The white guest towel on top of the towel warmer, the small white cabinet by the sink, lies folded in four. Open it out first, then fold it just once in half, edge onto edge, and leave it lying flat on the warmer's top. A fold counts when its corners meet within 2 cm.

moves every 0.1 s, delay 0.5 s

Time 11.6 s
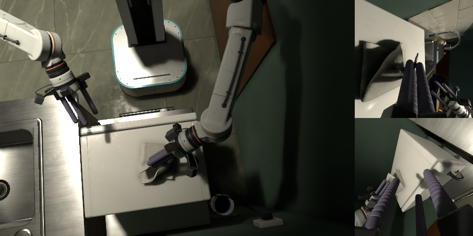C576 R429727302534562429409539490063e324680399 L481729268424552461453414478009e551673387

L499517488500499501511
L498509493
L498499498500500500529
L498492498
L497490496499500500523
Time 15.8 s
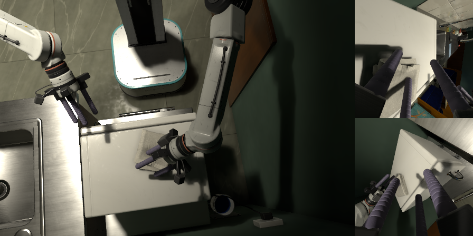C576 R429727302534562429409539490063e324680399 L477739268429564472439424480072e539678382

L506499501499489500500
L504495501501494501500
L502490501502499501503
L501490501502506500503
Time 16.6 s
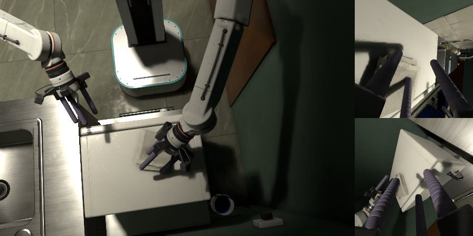C576 R429727302534562429409539490063e324680399 L481737268440564452445423468073e543663389

L501500502502503501500
L501499503
hold
hold
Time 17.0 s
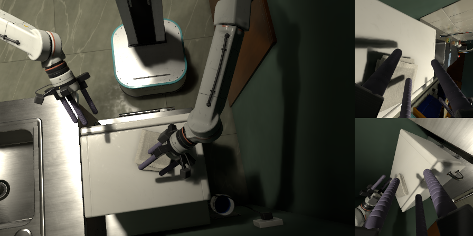C576 R429727302534562429409539490063e324680399 L481735267433566466439425474076e540673384

hold
hold
hold
hold
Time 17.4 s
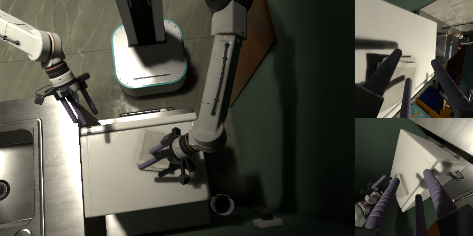C576 R429728302534562429409539490063e324680399 L481735268431567472438425475076e539675382

L500498501
hold
hold
hold
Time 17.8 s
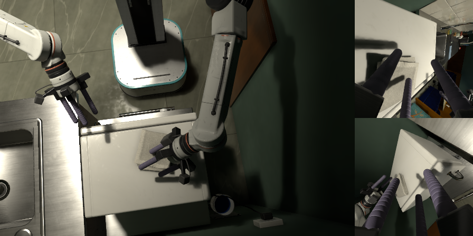C576 R429728302534562429409539490063e324680399 L481735267431566472439425475076e539675382

L494502500503502500500
L488505499505503501500
L491509500505502502500
L498510501503501502500
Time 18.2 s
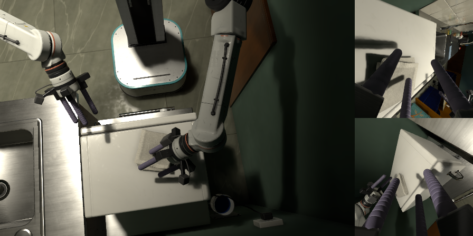C576 R429728302534562429409539490063e324680399 L481735267431566472439425475076e539676382

L501507503
L502503503501500500492
L502502505
L500503507501500500484
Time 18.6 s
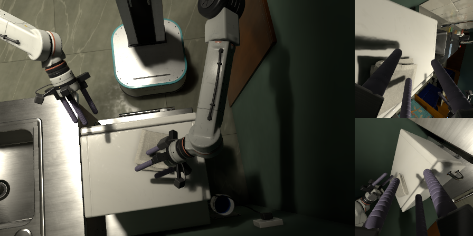C576 R429728302534562429409539490063e324680399 L477737266429567478439426472076e533683379

L501501507
L501501507500500500492
L501500507498500500500
L501499507496500499491
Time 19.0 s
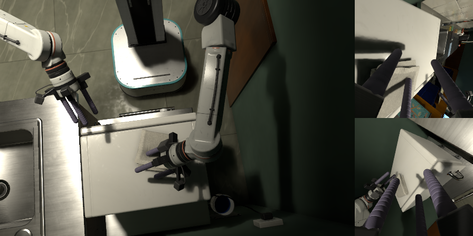C576 R429727302534562429409539490063e324680399 L477740266429567479439426471074e532686378

L501499507495500498500
L501499507495500498500
hold
hold
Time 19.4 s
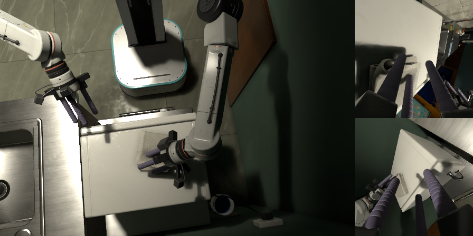C576 R429728302534562429409539490063e324680399 L477741268429567480439426471051e534684379

hold
hold
hold
hold
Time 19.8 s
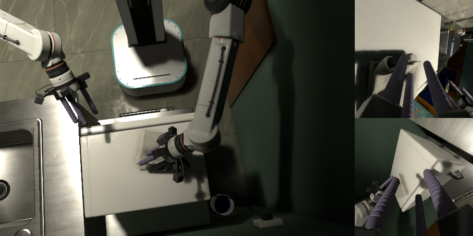C576 R429727302534562429409539490063e324680399 L477741270430567475438426475042e539677382

L500497499496499499516
L500496495494498498530
L501496494498498499500
L501498495502499501500
L501502498505500503500
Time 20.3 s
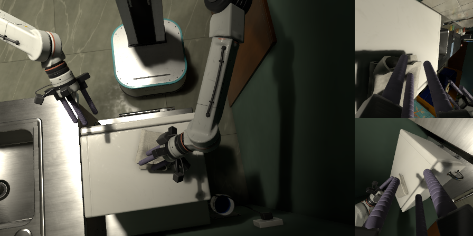C576 R429728302534562429409539490063e324680399 L477741270430567475437426475042e539677382

L501504499507500503500
L501503500508500503500
L501502502506500503494
L501502504504500502500
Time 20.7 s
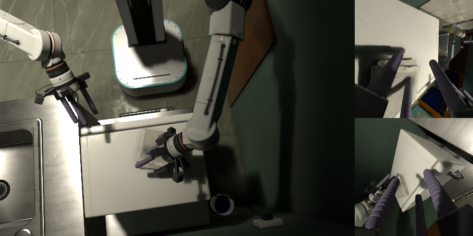C576 R429727302534562429409539490063e324680399 L477739268432567471437426477072e537677381

L501502505502500501488
L500502506
L501500506500500500495
L501501506501500500500
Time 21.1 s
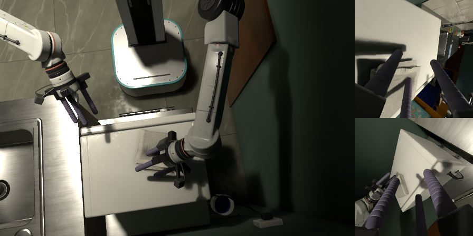C576 R429728302534562429409539490063e324680399 L477741267429567478440426469072e533685378

L501501505
hold
L501500503499500500495
L500500504497500499500
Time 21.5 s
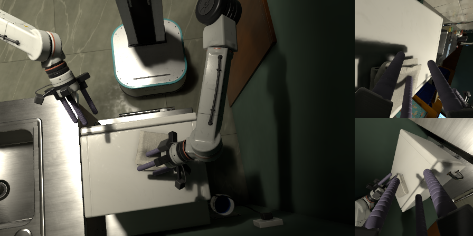C576 R429727302534562429409539490063e324680399 L477741268428566480441426467056e534685378

L501499504496500498495
L501499505495500498500
L501499505494500498494
L501499505494500498500
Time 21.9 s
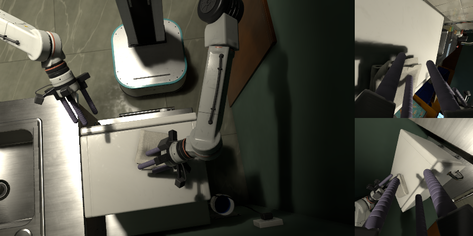C576 R429727302534562429409539490063e324680399 L477742269428566481442426466055e534685379

L501499505495500498493
L501500505497500498500e499494502
L501500505498500499500e498496501
hold
